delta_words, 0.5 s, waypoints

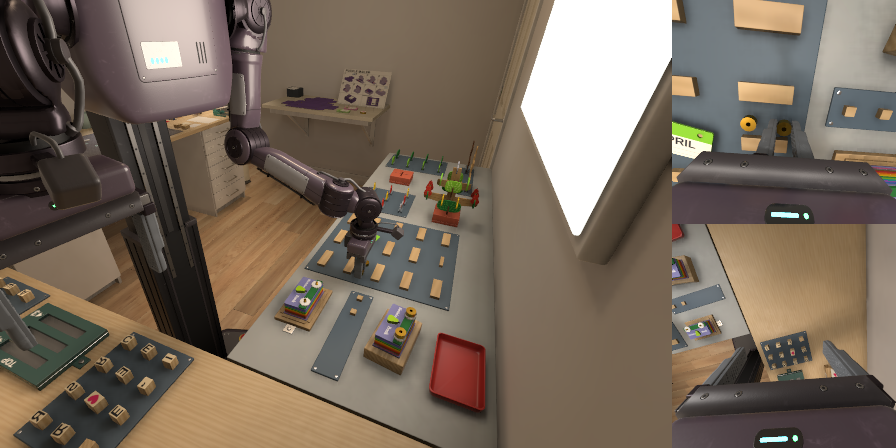R -226 230 233, 0 100 0, -54 0 -84, 110. L 84 577 688, 0 100 0, -37 0 -93, 20. Base. Camera 595, 2 53 85, 100 -3 0

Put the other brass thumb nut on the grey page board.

R right 0 tipaway 0 L right 1 down 3 tipaway 0 open 10 B500500500
